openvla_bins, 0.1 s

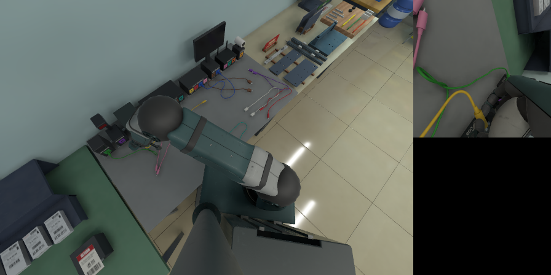R -360 9 869, -6 -33 94, -81 57 15, 2, tips 18 34 107, 19 57 108, 6 45 62. Base. Head 9 69. Camera 903, 0 -36 -93

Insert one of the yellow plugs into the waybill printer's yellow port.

130 122 134 131 133 120 0 128 128 128 128 128 128 128 128 128 128 128 128 128 128
